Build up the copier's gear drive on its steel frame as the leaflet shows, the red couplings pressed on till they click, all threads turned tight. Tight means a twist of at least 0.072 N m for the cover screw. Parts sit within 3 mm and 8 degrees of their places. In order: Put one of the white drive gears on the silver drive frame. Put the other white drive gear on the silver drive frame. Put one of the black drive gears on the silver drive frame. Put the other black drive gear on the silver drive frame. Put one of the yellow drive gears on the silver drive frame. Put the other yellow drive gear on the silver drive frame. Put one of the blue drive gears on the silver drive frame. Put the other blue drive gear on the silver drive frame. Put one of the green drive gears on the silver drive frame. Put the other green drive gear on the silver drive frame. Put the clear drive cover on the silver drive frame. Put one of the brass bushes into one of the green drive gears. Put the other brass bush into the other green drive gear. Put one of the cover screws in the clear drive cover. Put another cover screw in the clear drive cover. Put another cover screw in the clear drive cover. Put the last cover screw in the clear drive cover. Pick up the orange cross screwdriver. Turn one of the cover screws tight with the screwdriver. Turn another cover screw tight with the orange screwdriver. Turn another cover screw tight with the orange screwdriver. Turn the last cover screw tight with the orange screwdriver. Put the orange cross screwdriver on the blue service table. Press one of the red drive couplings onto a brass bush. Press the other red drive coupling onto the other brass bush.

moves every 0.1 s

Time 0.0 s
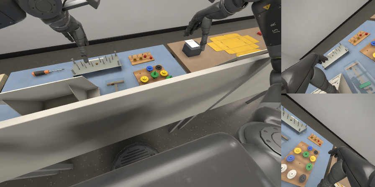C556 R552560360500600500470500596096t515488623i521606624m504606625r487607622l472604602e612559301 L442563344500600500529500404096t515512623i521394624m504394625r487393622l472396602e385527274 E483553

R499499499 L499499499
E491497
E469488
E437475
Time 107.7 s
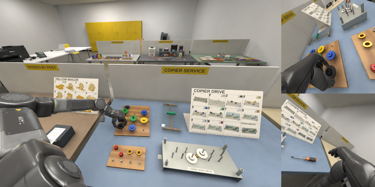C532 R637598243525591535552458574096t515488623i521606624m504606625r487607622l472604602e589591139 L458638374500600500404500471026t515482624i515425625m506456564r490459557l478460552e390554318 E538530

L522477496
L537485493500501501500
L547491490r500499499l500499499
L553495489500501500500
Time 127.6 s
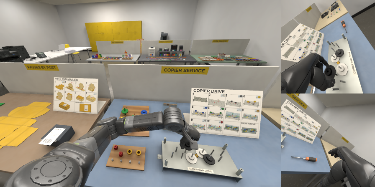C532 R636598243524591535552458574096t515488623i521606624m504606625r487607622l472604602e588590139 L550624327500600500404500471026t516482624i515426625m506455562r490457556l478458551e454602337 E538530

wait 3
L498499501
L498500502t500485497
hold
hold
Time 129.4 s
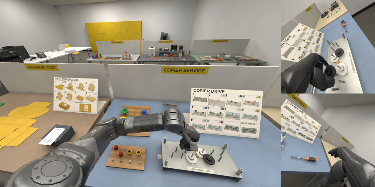C532 R636598243524591535552458574096t515488623i521606624m504606625r487607622l472604602e588590139 L550625327500600501404500471026t516482624i515426625m506455562r490457556l478458551e454602336 E538530

hold
hold
hold
L499506500
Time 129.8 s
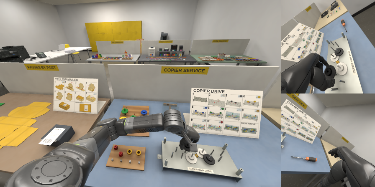C532 R636598243524591535552458574096t515488623i521606624m504606625r487607622l472604602e588590139 L550626327500600501404500471026t516482624i515426625m506455562r490457556l478458551e454603336 E538530

L499514500
L499518501
L499518501
L499515501
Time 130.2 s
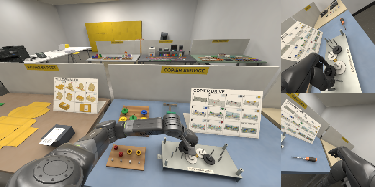C532 R636598243524591535552458574096t515488623i521606624m504606625r487607622l472604602e588590139 L550632327500600500404500471026t515482624i515426625m506455562r490457556l478458551e452605334 E538530

L499511501
L499507500
L499504500t500489498i502512498
Lt500496500i501504500
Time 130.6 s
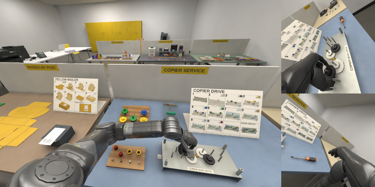C532 R636598243524591535552458574096t515488623i521606624m504606625r487607622l472604602e588590139 L550636327500600500404500471026t515482624i515426625m506455562r490457556l478458551e451607333 E538530

Lt500501500i500499500
Lt500501500
Lt500502500i499499500
L500499501t500502500i500498500
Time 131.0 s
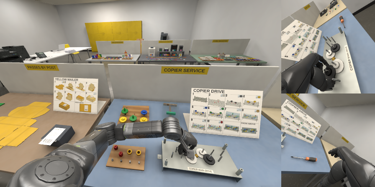C532 R636598243524591535552458574096t515488623i521606624m504606625r487607622l472604602e588590139 L550636327500600500404500471029t515484624i515423625m506455562r490457556l478458551e451607333 E538530

hold
Lm500500501r500500501l500500501
Lt500501500m500501505r500501502l500502504
Lm500501506r500502506l500501503
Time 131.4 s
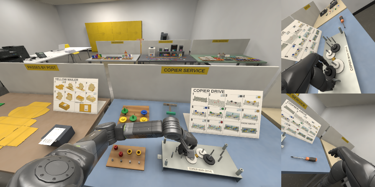C532 R636598243524591535552458574096t515488623i521606624m504606625r487607622l472604602e588590139 L550636327500600500404500471031t515485624i515422625m506456564r490458557l478459552e451607333 E538530

Li500499500m500500506r500501504l501502505
Lm500500506l500500503
Lm500500505r500500502l500500503
hold
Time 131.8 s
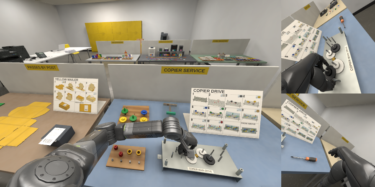C532 R636598243524591535552458574096t515488623i521606624m504606625r487607622l472604602e588590139 L550636327500600500404500471032t515486624i515421625m506456572r490459562l478460557e451607333 E538530

L499497501m500500502r500500502
L499492501r500500502l501500501
L499483501r500500502
L498475501r500500502
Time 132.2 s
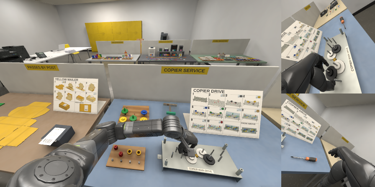C532 R636598243524591535552458574096t515488623i521606624m504606625r487607622l472604602e588590139 L550633327500600501404500471032t515486624i515421625m506456574r490459564l478460558e452606334 E538530

L492475504500499500500t500506500i500494500l500501501
L483481510500498500500t500507500i500493500r500501501
L471492517500497500500i500495500
L462501523499497500500
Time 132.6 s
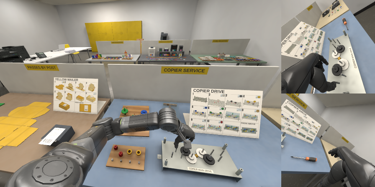C532 R636598243524591535552458574096t515488623i521606624m504606625r487607622l472604602e588590139 L544625331500600501405500469041t515492624i515415625m506456574r490460566l478461559e447602336 E538530

L455506527499497500500
L454507528500496500500l501500500
L457507529500496500500
L461507533500496500500
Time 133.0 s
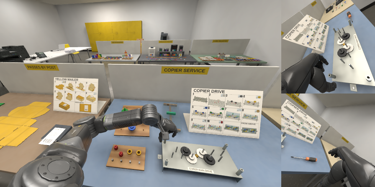C532 R636598243525591535552458574096t515488623i521606624m504606625r487607622l472604602e589590139 L526628342500600500407500464042t515493624i515414625m506456574r490460566l479461559e427597335 E538530

L466507539500497500500e465480495
L471506544500497500500
L474505547
L475505547499497500500
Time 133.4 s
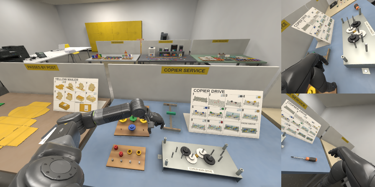C532 R636598243525591535552458574096t515488623i521606624m504606625r487607622l472604602e589590139 L514631359500600500408500461042t515493624i515414625m506456574r490460566l479461559e416590333 E538530

L475505547500497500500
L475505547500497500500
L476505547500498500500
L476505547500497500500
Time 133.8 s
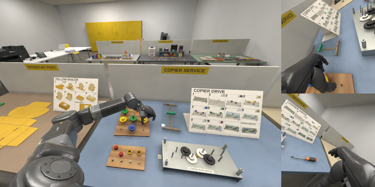C532 R636597243525591535552458574096t515488623i521606624m504606625r487607622l472604602e589590139 L504633378500600500410500457042t515493624i515414625m506456574r490460566l479461559e413588333 E538530

L479506541
L484507531
L491507518501499500500
L497506507
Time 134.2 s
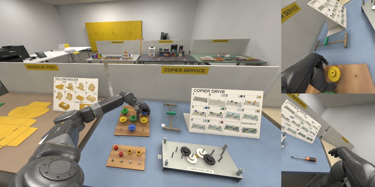C532 R636597243525591535552458574096t515488623i521606624m504606625r487607622l472604602e589590138 L497636391500600500411500455042t515493624i515414625m506456574r490460566l479461559e415588333 E538530

L500505501
L500503500
hold
L500500500
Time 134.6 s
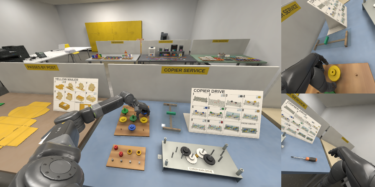C532 R636597243525591535552458574096t515488623i521606624m504606625r487607622l472604602e589590139 L497637391500600500411500455042t515493624i515414625m506456574r490460566l479461559e415589333 E538530

hold
hold
hold
hold
L501500499
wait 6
L502504500
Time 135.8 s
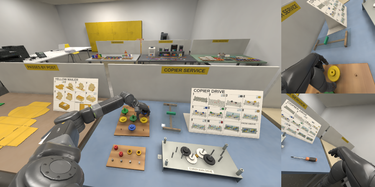C532 R636597243525591535552458574096t515488623i521606624m504606625r487607622l472604602e589590139 L497637391500600500411500455042t515493624i515414625m506456574r490460566l479461559e415589333 E538530

L503509500
L502513500
L501513500499500500500
L500510500
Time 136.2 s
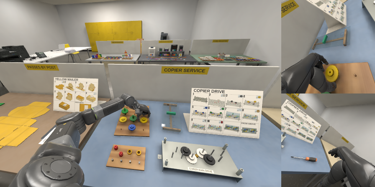C532 R636598243525591535552458574096t515488623i521606624m504606625r487607622l472604602e589590139 L498642391500600500411500455042t515493624i515414625m506456574r490460566l479461559e416591333 E538530

L500507500
L500504500
hold
hold
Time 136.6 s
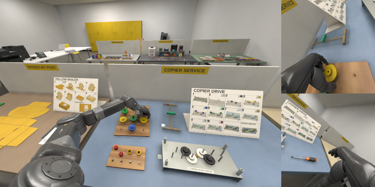C532 R636597243525591535552458574096t515488623i521606624m504606625r487607622l472604602e589590139 L498644391500600499411500455042t515493624i515414625m506456574r490460566l479461559e416592332 E538530

Lt500497500i500503500
Lt500495500i500506500
Lt500495500
Lt500496500i500505500
Lt500496500i500505500
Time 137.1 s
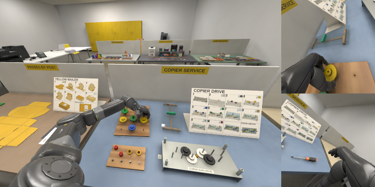C532 R636597243525591535552458574096t515488623i521606624m504606625r487607622l472604602e589590139 L498644391500600499411500455034t515488624i515421625m506456574r490460566l479461559e416592332 E538530

Lt500501500i500501500
Lt500494500i500506500m500500499r500500499l500500499
Lt501488499i501511499m500500497r500500497l500500497
Lt501483498i501515498
Lm500500497r500500497l501500497
Lt501483498i502517497m500500497r500500497
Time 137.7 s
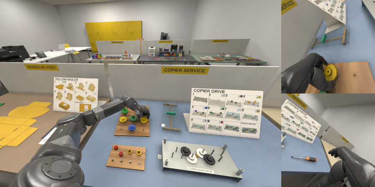C532 R636597243525591535552458574096t515488623i521606624m504606625r487607622l472604602e589590139 L498644391500600499411500455032t515486624i515422625m506456571r490460563l479461556e416592332 E538530

Lm500500497r500500497l501499498
Lm500500497r500500497l500499498
Lm500500497r500499497l500500498
L500497500m500500497l500500498
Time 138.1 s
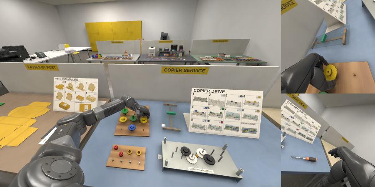C532 R636597243525591535552458574096t515488623i521606624m504606625r487607622l472604602e589590139 L498644391500600499411500455032t515486624i515423625m506456567r490460559l479460554e416592332 E538530

L500492500
L505486497500502500500m500500497r500499498l500499498
L513481490500505500500
L524481481500509500500
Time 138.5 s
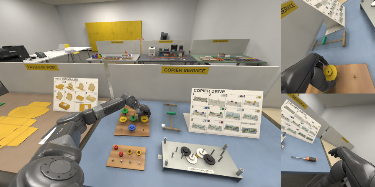C532 R636597243525591535552458574096t515488623i521606624m504606625r487607622l472604602e589590138 L500639389500600499409500458032t515486624i515423625m506456564r490459557l478459551e417590333 E538530

L534486474500512500500m500499499r499499499l500499499
L540489469500514500500
L542491467500514500500e523504508
L541490468500514500500
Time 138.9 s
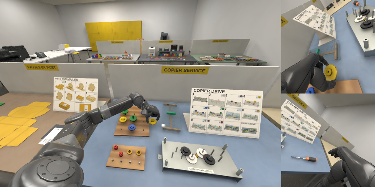C532 R636598243525591535552458574096t515488623i521606624m504606625r487607622l472604602e589590139 L515634377500600500403500474032t515486624i515423625m506455563r490458556l478458551e424592336 E538530

L542490467500515500500
L541490468500515500500
L541490468500515500500
L540490468500515500500
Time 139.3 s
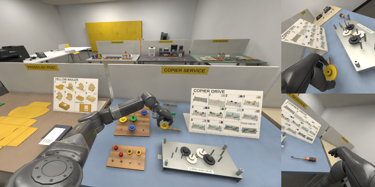C532 R636598243525591535552458574096t515488623i521606624m504606625r487607622l472604602e589590139 L532631364500600500400500495032t515486624i515423625m506455563r490458556l478458551e436595339 E538530

L541491468499515499500
L541490468499514499500
L541490467500514500500
L540490468500514500500
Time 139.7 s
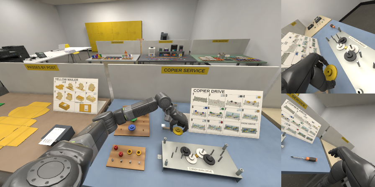C532 R636598243525591535552458574096t515488623i521606624m504606625r487607622l472604602e588590139 L549627350500600500401500516032t515486624i515423625m506455563r490458556l478458551e452596340 E538530

L541490467500515500500
L540490468500515499500
L540490468500515499500
L540490468500514499500
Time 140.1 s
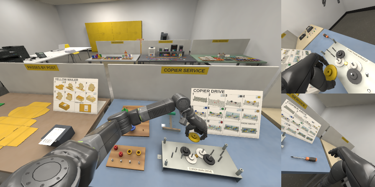C532 R636598243524591535552458574096t515488623i521606624m504606625r487607622l472604602e588590139 L565623337500600500407500537032t515486624i515423625m506455563r490458556l478458551e470595338 E538530

L540490468500514500500e546487491
L535492471500513500500
L527495478500510499500
L516500486500506499500
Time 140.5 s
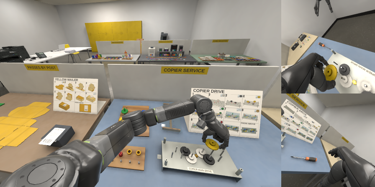C532 R636598244524591535552458574096t515488623i521606624m504606625r487607622l472604602e588590139 L580620325500600500415500553032t515486624i515423625m506455563r490458556l478458551e486590334 E538530

L506503495
L501503499500501500500
L499502501
L499501500
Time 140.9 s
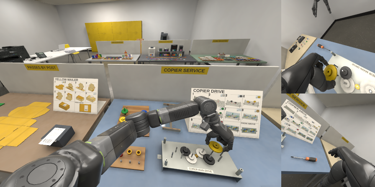C532 R636598244525591535552458574096t515488623i521606624m504606625r487607622l472604602e588590139 L582622324500600500416500555032t515486624i515423625m506455563r490458556l478458551e489590333 E538530

hold
hold
hold
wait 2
L498498501
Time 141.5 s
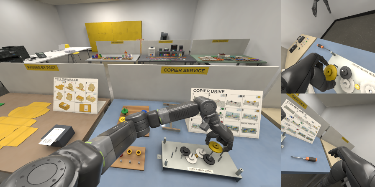C532 R636598244524591535552458574096t515488623i521606624m504606625r487607622l472604602e588590139 L582622324500600500416500555032t515486624i515423625m506455563r490458556l478458551e489591333 E538530

L497498501
hold
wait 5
L500499500
hold
